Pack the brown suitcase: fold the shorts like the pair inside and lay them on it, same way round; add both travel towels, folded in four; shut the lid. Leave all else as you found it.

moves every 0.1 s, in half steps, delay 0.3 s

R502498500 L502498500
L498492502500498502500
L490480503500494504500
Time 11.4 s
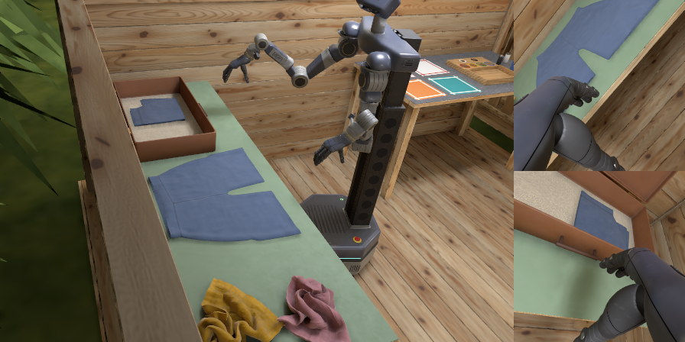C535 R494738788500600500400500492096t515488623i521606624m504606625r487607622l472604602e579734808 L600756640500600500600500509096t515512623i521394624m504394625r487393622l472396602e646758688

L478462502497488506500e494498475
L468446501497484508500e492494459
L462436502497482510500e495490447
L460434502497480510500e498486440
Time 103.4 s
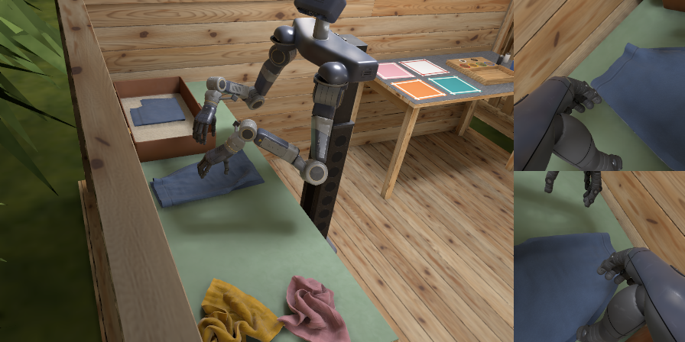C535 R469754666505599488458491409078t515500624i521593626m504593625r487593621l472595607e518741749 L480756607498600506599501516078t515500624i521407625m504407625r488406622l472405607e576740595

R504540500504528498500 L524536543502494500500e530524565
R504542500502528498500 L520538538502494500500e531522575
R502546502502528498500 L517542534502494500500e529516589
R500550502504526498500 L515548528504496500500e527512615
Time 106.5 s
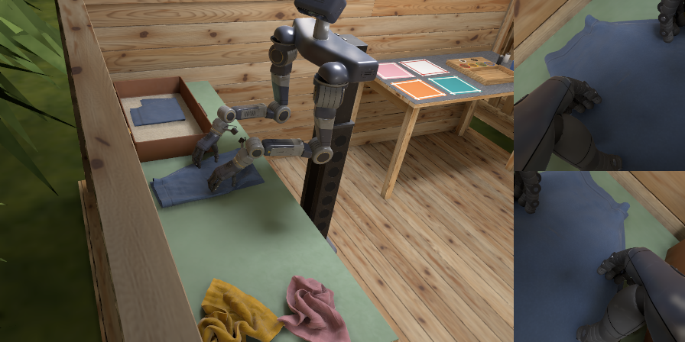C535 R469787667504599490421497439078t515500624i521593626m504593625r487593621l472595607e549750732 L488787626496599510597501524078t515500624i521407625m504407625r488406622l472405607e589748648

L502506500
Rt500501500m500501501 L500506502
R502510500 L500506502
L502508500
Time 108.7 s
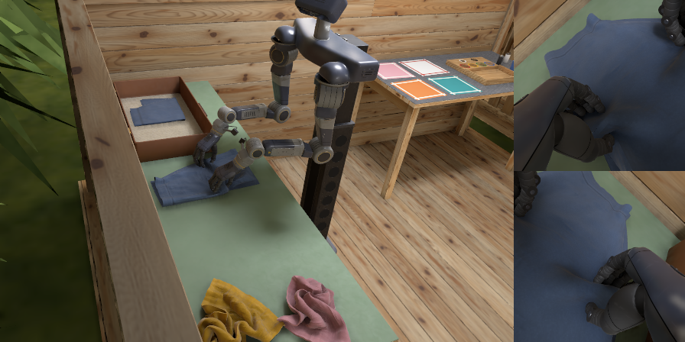C535 R469788666504599490421497439011t518546617i520567624m504577623r487582621l472584609e549750732 L488788626496599509597502524017t517457619i520432624m504418624r488414621l472413609e590748648

R506510503t501516491i499478493m500487497r500490500l500491500 Lt501483491i499522493m501512498r499514500l500512500
Rt501519490i499477492m500487497r500492500l500494500 L504508500t502481490i499523492m500511498r500510500l500508500
R504512502i499477491m501487496l501495500 Lt502480489i499524492m500512497r500508500l500506500
Rt501520488i499476491m501487496r500494500 Lt502479488i500525491m500512496r500506500
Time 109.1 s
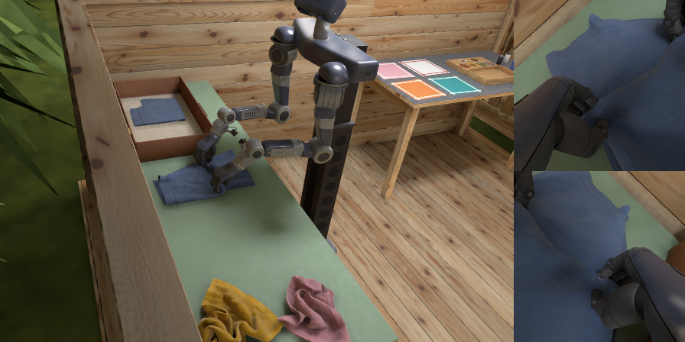C535 R468788666503599490421496439002t519548617i521565624m504566623r487567622l472568609e550750732 L488788626495599509597502524003t518453617i521435624m504435623r488430622l472431609e590748648

Rt501522488i498475491m501486496r501494499l500497500 Lt502477487i501526491m501512496r500506500l501503500
Rr501492497 Lt502476486i500526490m501513496r500505499l501503500
Rt501522487i499474490r501492497l500498500 Lt501475485i497526489r500505499l500503500
Rt502523486i501472489m500485495l500498500 Lt501473484i497527488m500513495r500505499l500503500
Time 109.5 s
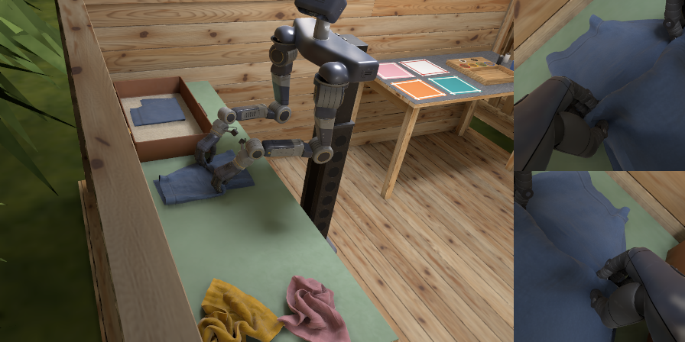C535 R468788666502599490421496439001t520548617i522565625m504564624r487563622l473562609e550750732 L488788626495599509597503524002t519454618i521436625m504438624r487438622l472438609e590748648

R506512505t501524486l500498500 Li502528489m500513495
Rl500498500
R504512504i502472488 Lm501513495r500503500l500501500
Rt502525485m501486495r500497499 Lt502472483i503528488m501514495r500504500l500502500
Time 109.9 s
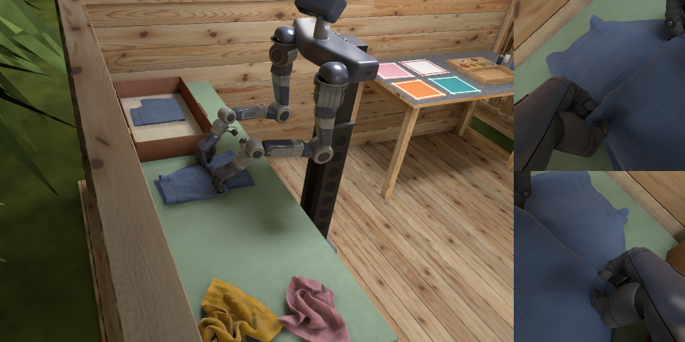C535 R468788666502599489421495439001t520548618i519565626m504562625r488558621l472559609e550750732 L488788627495599509597503524001t519454619i516437625m504440624r487442622l472442609e590748648

Rl500499500
L506508501t502471482i502529488m501514494
Ri502471488m501485494r501497499 Lr501503499l500501500
L504510500r501503499
R504512504 Lt501470482i499530487m500514494r500504499l500501500
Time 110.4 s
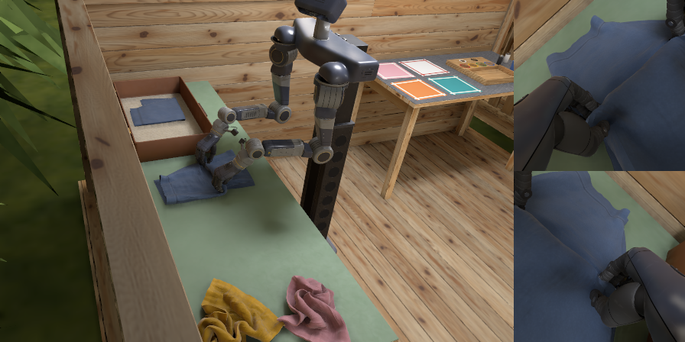C535 R468788666503599489421496439000t519548618i518565626m504562625r488557620l472557609e550750732 L488788626495599509597503523001t519454619i519437626m504441625r487444623l472444609e590748648

Rr500497499
Lm500514494l500501500
Lt501469481m501515494
Ll500501500
Rr500497499 Li498531486r501504499
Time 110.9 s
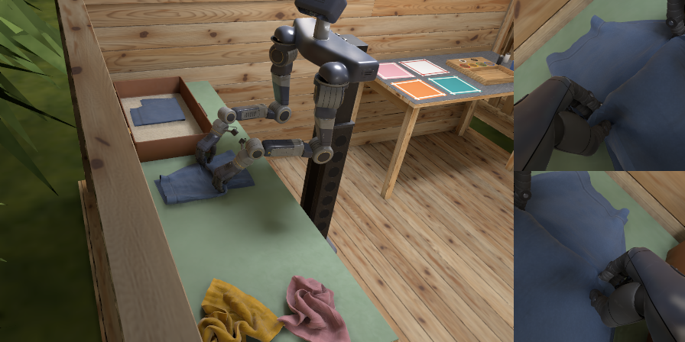C535 R468788666503599490421496439000t520548618i518565626m504562625r488557620l472557609e550750732 L488788627495599509597503524000t521455620i522437627m504441625r487445623l472445609e590748648

L504508500t500468480m500515493
hold
Rr501496499 Ll500501500
hold
hold
Rt501526484
Rl500499500
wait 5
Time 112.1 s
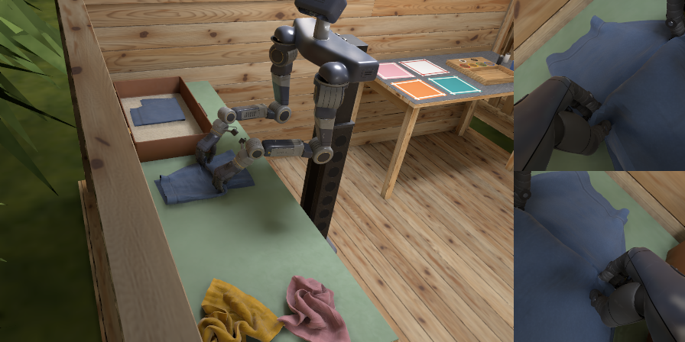C535 R468788666503599490421496439000t520548618i518565626m504561625r488556621l472556609e550750732 L488787627495599509597502523000t521455620i520437627m504442626r487447622l472447609e590748647

R504506504 L506504499
R504500504 L506498499
R502490504502500496500 L504488498
R502478504i501470488r500496498 L502478498
R502472504m501485494 L502472498
R504472502i500470487 L504470498t501467480
R502470502t500528483i498470487m500485493l500499500 L502470498502498498500
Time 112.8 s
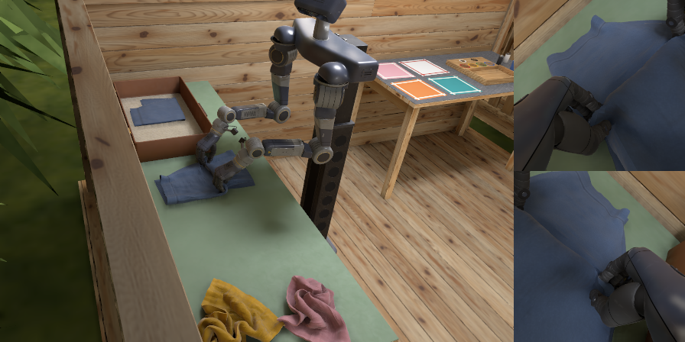C535 R469787666504599490421498439000t520548618i518565626m504561625r488555621l472556609e548750733 L488786626496599510597501524000t521455620i520437627m504443626r487448622l472447609e590748647

R502470500i497469487 L500472500i499532486m501515493
R500472498500500498500l501499500 L500472500500500500500t501467479r500502500
R500472500l501499500 L502472500l500501500
R502470502t500529482i498468486m502485493r500499500l500499500 L502472500m499516492
